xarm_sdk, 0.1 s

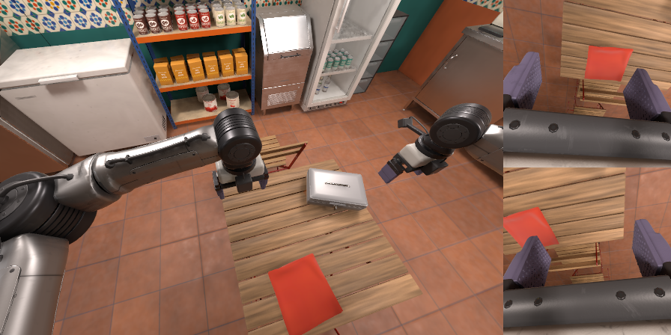R 389 -505 375, 0 0 -100, 0 -100 0, 94. L 447 -52 408, 0 0 -100, 0 -100 0, 94. Base. Camera 230 -19 806, 55 -15 -82, -26 -96 0
right.set_servo_cartesian([388.5, -505.0, 374.9, 180.0, -0.1, 0.1])
right.set_gripper_position(850)
left.set_servo_cartesian([447.3, -51.6, 407.7, 180.0, 0.0, 0.0])
left.set_gripper_position(850)
base.move(0.0, 0.0, 0.0)

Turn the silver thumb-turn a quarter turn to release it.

right.set_servo_cartesian([387.0, -505.0, 374.5, 180.0, 0.0, 0.1])
left.set_servo_cartesian([445.8, -51.7, 407.2, 180.0, 0.0, 0.0])
base.move(32.5, 0.0, 0.0)
